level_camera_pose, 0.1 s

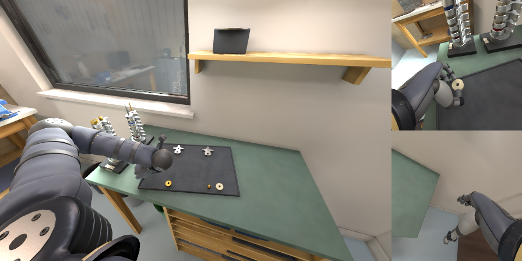R 545 279 132, 0 100 0, 51 0 86, 96, tips 15 -12 123, 21 106 124, 4 106 125, -13 107 122, -28 104 102. L -219 524 391, 0 93 37, 100 0 -1, 16, tips 17 -25 107, 17 -67 108, 6 -44 63, -10 -42 56, -22 -42 51. Base. Head 30 36. Camera 558, 0 59 81, 100 0 0
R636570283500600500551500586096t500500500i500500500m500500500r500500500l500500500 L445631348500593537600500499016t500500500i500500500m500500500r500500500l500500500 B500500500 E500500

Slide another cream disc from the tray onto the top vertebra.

L443627353501592538600499499000t500498498i501505498m500500501r500499500
